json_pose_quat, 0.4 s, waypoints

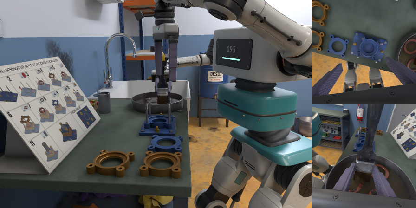R 282 -340 73, 35 84 -42, 92 -38 0, 50. L 368 -61 203, 0 0 -100, 0 -100 0, 128. Base. Camera 648 726 331, -28 -92 -27, -95 30 -2
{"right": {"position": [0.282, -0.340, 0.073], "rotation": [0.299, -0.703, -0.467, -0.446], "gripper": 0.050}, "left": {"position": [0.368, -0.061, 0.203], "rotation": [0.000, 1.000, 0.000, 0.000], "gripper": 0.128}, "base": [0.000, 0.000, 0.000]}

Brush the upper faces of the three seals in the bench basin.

{"right": {"position": [0.225, -0.317, 0.071], "rotation": [0.294, -0.710, -0.459, -0.446], "gripper": 0.040}, "left": {"position": [0.368, -0.060, 0.204]}}
